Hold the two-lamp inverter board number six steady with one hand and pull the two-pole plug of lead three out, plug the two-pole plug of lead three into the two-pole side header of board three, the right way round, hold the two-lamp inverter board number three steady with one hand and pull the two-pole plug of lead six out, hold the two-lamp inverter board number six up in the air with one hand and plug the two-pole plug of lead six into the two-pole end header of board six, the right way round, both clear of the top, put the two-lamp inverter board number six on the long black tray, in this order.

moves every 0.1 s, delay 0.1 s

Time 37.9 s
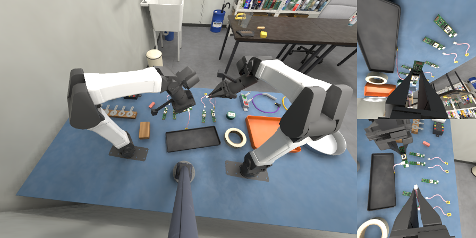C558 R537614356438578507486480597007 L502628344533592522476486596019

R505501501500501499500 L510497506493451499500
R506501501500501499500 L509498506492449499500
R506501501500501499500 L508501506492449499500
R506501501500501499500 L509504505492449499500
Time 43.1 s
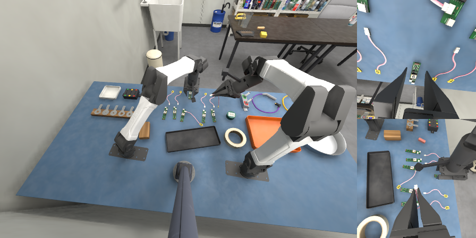C558 R542615358439578511491480598007 L518653392502597524402498519044

L507511510504502496500
L507506508
L506502506
hold
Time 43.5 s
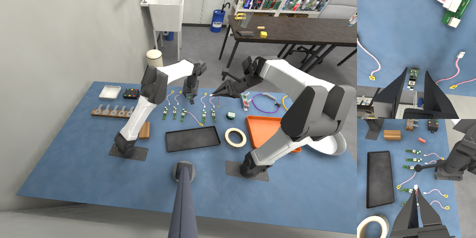C558 R542615358439578511491480598007 L517657393504597525402498520044

hold
L506501506502501498460
L506501506502500498460
L505501506502500498460
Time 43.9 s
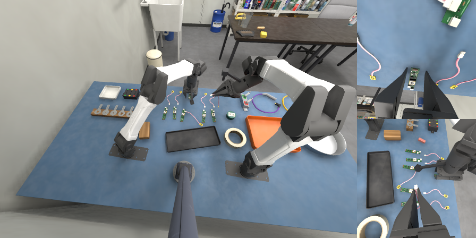C558 R542615358439578511491480598007 L518657393504597526402499520031

L503501503501500499480
L502502502501500499500
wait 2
L501501501
hold
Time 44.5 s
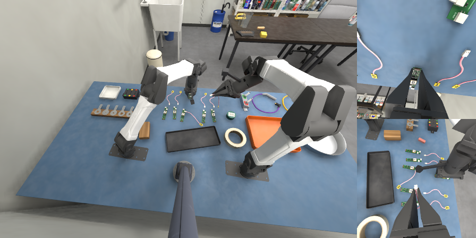C558 R542615358439578511491480598007 L518657394505596527402500520019

hold
R497501498499499501500 L501487497501502499500
R493501496498498502500 L500472493503505498500
R489503494497498504500 L499448486506510496500
R486504492497497506500 L497431478510517494500
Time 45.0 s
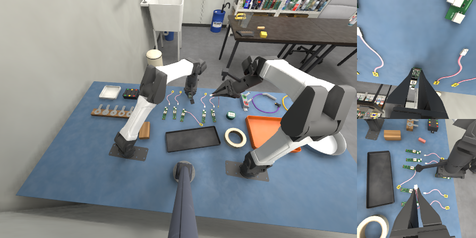C558 R541615358439578510490480598007 L519654393507596528402501521019

R484505492497497508500 L493429467512527494500
R483504493497497509500 L488436457514535496500
R483504494498497509500 L486451452514542498500
R483503494498497509500 L486465449515545500500
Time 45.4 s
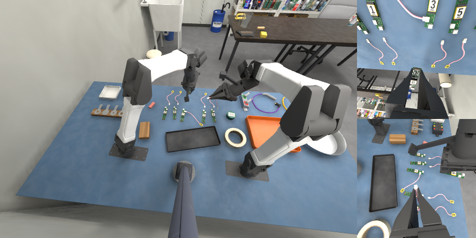C558 R538617355434575505488483598007 L515633382518592535409502542019

R483503494498497510500 L486476450514547502500
R483503493498497510500 L486484449514548503500
R483503493497497510500 L486489449514549504500
R483502493498497510500 L486494449514548504500
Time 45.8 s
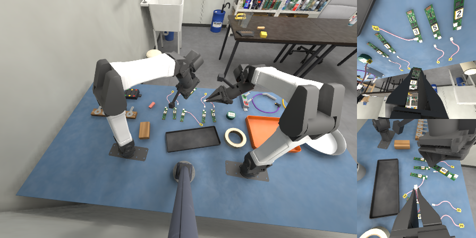C558 R533619352429571500486485598007 L509626365531589535434494575019

R484501494498497509500 L487497452513546504500
R486501494498497509500 L489500457512542504500
R488500496 L492501468510534503500
R491499497499499506500 L496501478507525502500
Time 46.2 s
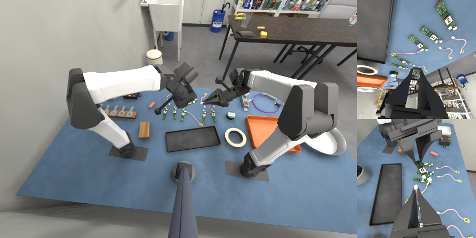C558 R529620349425566496483487598007 L504626349540587529470483594019

L499500489505516501500
hold
hold
R498498501
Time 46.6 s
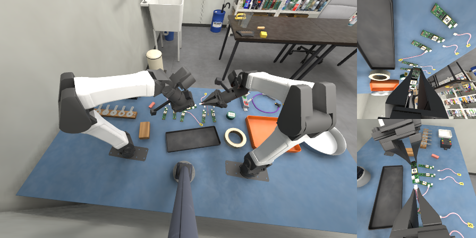C558 R528620349423563495483487598007 L502626345542587526486478597019

hold
hold
hold
hold
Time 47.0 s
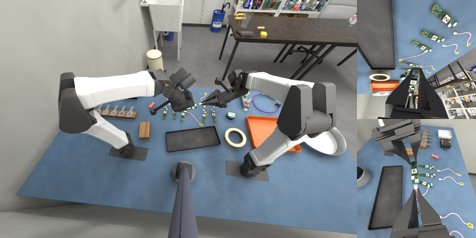C558 R528620349423563495483487598007 L502626345542587526487478597019

R497500501
R496501501500499502500
R494503502
R493505503501499502500
R493504503501499502500
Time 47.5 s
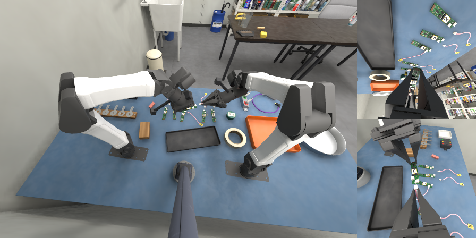C558 R527621349422563494482487598007 L502626345542587526487478597019

R494503503
hold
hold
R498500501500500502500
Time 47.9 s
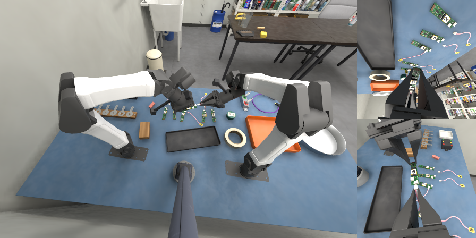C558 R526622349422563494481486597007 L502626345542587526487478597019

hold
hold
hold
hold
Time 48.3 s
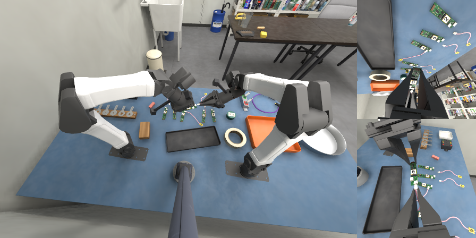C558 R525623349422562494481485597007 L502626345542587526487478597019

hold
R498501501500501500500
R498503501501501499500
R496505501
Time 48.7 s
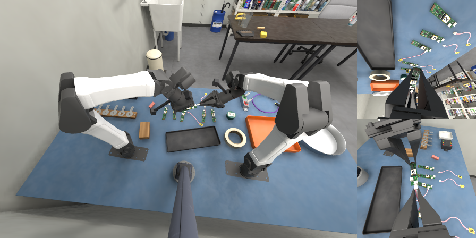C558 R525623349422562494481485597007 L502626345542587526487478597019

R496507502
R496508502
R496508502 L503498500501502498500
R495507501 L509495502502502495500
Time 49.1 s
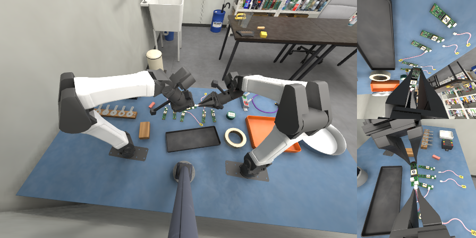C558 R524624349422562494481485597007 L502627345542587526487478597019

R495505501500500499500 L516491504503503493500
L518490505504503491500
R498502502 L519489506504503491500
hold
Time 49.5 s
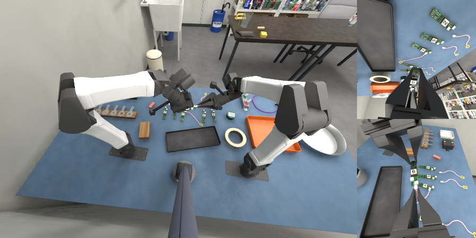C558 R523625349422562494481485597007 L501627344541588525487478597019

hold
L520490506
hold
L519490506
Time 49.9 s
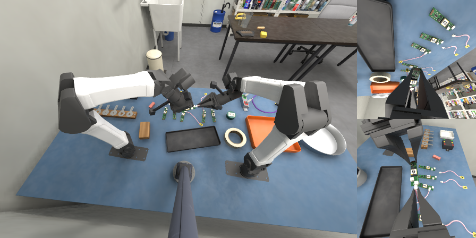C558 R523625349422562494481485597007 L501627344541588525487478597019

R500501503500501499500 L513493504502502494500
R502500505 L508496502502502496500
R501499505 L507497502501502497500
L508496502501502496500
R498500501 L513494503502502494500
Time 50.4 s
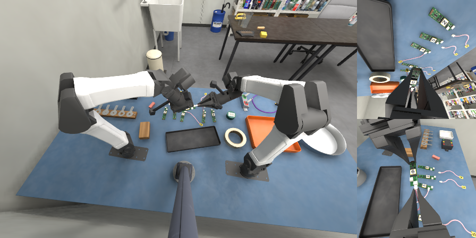C558 R523625350422562495481485597007 L501627345541588526487477597019

R497500500 L518491504503503491500
L519490504
R498500500500500500500
hold
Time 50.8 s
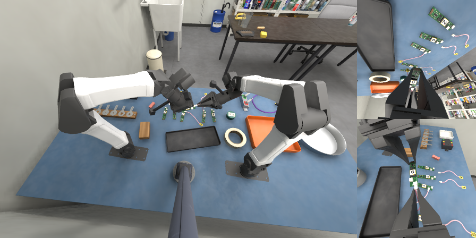C558 R523624350422562495481485597007 L501627345541587526487477597019

hold
R497501499500500502500 L526486507504503487500
R495500497499499504500 L535481509506504483500
R493500496 L546473512508505478500
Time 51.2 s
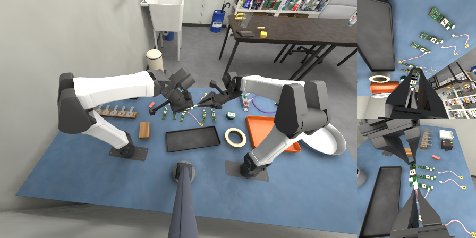C558 R523625349422562495481485597007 L501627345541587526487478597019

R491499495499498504500 L557464516510507472500
R489498494499498504500 L565458518512507468500
R489497495499497504500 L571452521513508465500
R491497495498497502500 L571452521513508465500
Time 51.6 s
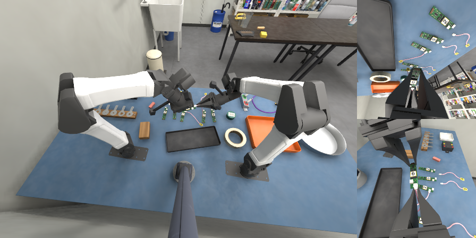C558 R521625348420560494481485597007 L502626344542587526487477597019

R492496495498497500500 L571452521
R492497495499498501500
R494499494500499503500 L568456519511508466500
R497500496500500503500 L554468515508507473500
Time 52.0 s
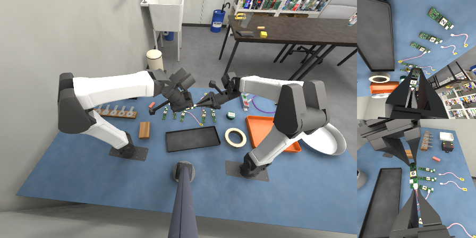C558 R521624349421561493480485597007 L502626345542587527487477596019

R501500500500500502500 L536482510505504482500
R505500503500501500500 L520492506503502490500
R507501505 L505501502500501498500
R507502505500501499500 L497504499499500502500
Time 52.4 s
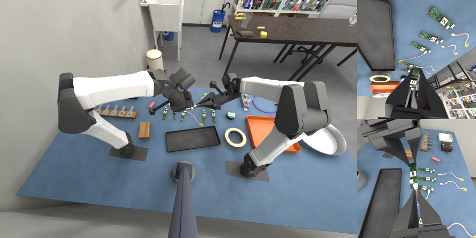C558 R522624349420560495482484597007 L502626345542587526487477596019

R506503504 L492506497498500504500
R503503502 L497503497498501501500
R501503500 L503500498499501498500
R500502500 L505499498
